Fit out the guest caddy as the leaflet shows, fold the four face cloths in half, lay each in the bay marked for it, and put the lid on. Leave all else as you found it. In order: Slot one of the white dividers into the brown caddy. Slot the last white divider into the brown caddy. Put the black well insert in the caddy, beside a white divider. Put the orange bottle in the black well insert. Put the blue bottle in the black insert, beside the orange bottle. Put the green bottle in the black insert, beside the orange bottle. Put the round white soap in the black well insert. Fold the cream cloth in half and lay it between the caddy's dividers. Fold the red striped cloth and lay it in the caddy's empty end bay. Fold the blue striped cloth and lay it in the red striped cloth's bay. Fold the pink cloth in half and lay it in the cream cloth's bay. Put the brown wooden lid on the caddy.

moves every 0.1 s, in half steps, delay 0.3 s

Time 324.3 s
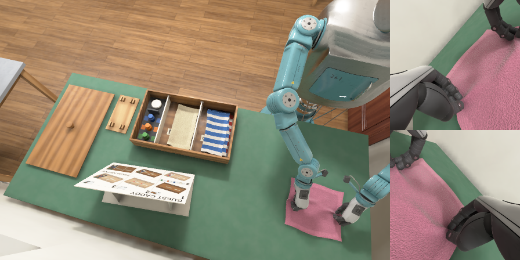C568 R603763261499600497487497401000t517542622i521559624m504556624e577687347 L647762247498600497545503589001t516457622i521442625m505442624e717712315

R500482500 L500480500
R500482500i499482493 L502480499
R500476500 L501476497
R500470500m501493497 L499470498i499518493
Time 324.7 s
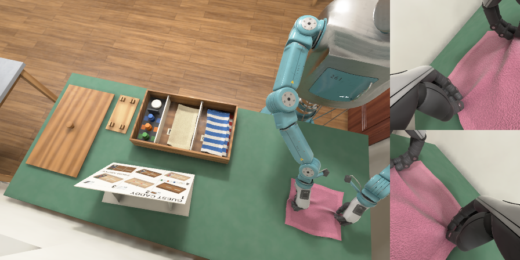C568 R603760261499600497487497401000t517543622i521559625m504555624e576685347 L647760248499600498545503589001t516457622i521442625m505442624e717711314

R500464500t502522489 L500466500
R500462500i498482492 L500464500t502478490m500508497
R500460500t502523489m500493497 L500460500m500509496
R500462500 L500460500
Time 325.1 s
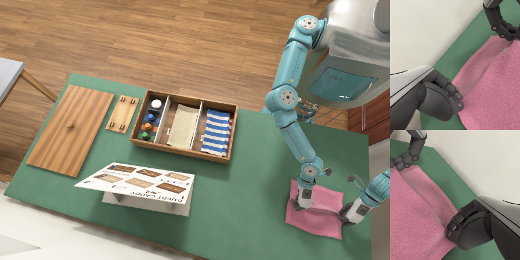C568 R603755261499600497487497401000t517543622i522558625m504555624e574682347 L647755247499600497545503589001t516458622i520442625m505442624e718709313

R500460500e493472500 L500460500t503477489i500518492
R500462500e492470502 L499462498
R500460500 L500460500
R500462500m500492496 L500462500i501519492
